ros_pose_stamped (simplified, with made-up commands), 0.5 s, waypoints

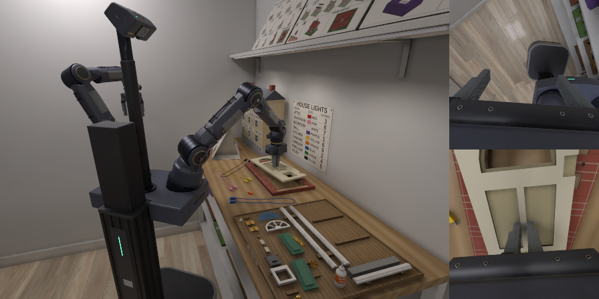R 464 -491 947, 0 0 -100, 69 -73 0, 10. L 322 311 1231, 0 0 -100, 0 -100 0, 110. Base. Camera -807 -672 1471, 89 34 -32, 34 -94 -3
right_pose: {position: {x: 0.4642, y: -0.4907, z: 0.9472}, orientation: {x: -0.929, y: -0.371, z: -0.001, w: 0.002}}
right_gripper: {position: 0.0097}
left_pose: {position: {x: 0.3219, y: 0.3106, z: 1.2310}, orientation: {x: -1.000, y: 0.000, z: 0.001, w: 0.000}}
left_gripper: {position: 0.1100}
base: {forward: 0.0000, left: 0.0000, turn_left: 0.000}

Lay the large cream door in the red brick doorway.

right_pose: {position: {x: 0.4539, y: -0.4934, z: 0.9447}, orientation: {x: -0.955, y: -0.297, z: 0.001, w: 0.003}}
right_gripper: {position: 0.0000}
left_pose: {position: {x: 0.3218, y: 0.3107, z: 1.2310}, orientation: {x: -1.000, y: 0.000, z: 0.000, w: 0.001}}
base: {forward: -0.0001, left: 0.0000, turn_left: 0.000}
